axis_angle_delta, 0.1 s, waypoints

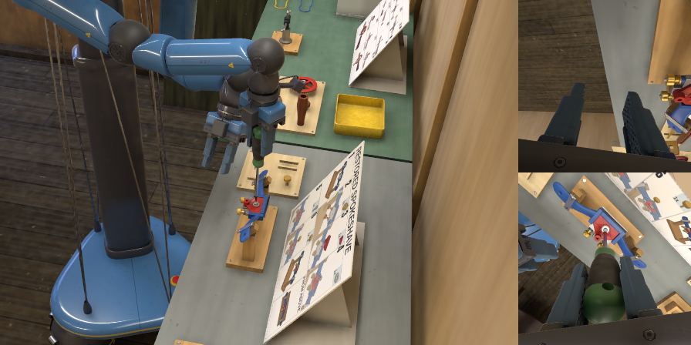R 470 308 297, -1 -1 -100, 87 49 -1, 34. L 366 230 166, 37 -34 -87, 67 74 0, 42. Base. Camera 1532 4 1157, -73 21 -65, 24 97 4

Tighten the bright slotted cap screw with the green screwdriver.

right position: 0.0 0.0 0.1; rotation: 0.01 0.00 1.00 16.0; gripper: 0.0
left position: 0.0 0.0 0.0; rotation: 0.22 0.00 0.98 0.4
base: 0.0 0.0 0.0
